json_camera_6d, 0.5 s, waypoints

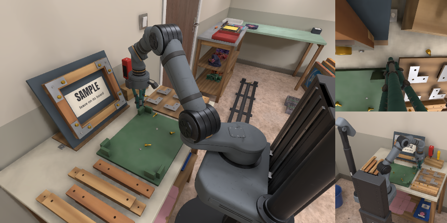R -149 -25 956, -7 79 61, -29 -61 74, 12. Base. Camera 582, 7 -78 -62
{"arm": {"position": [-0.149, -0.025, 0.956], "rotation": [-0.956, 0.126, -0.266, -0.286, -0.606, 0.743], "gripper": 0.012}, "base": [0.000, 0.000, 0.000]}

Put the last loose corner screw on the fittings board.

{"arm": {"position": [-0.134, -0.066, 0.929], "rotation": [-0.983, 0.082, -0.166, -0.179, -0.649, 0.740], "gripper": 0.009}, "base": [0.000, 0.000, 0.000]}
